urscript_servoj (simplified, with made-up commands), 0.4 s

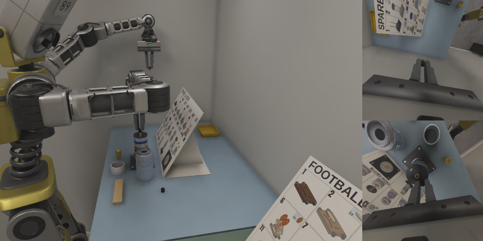R joints 90 12 -89 96 -90 91 -142, 394 19 1017, 0 0 -100, -72 69 0, 13. L joints 126 26 -122 50 -56 101 -91, 549 262 1233, 0 0 -100, -94 33 0, 10. Torso joints 469. Base. Camera 87 -863 1397, 47 81 -35, 87 -50 1
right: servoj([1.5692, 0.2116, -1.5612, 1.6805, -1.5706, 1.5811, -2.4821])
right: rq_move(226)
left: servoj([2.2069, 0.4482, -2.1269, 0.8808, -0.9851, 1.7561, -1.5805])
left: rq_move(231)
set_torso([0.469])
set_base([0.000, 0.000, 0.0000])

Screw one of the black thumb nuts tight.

right: servoj([1.5720, 0.2120, -1.5704, 1.6736, -1.5659, 1.5713, -1.5353])
right: rq_move(255)
left: servoj([2.2044, 0.4497, -2.1275, 0.8843, -0.9858, 1.7519, -1.5792])
left: rq_move(255)
set_torso([0.471])
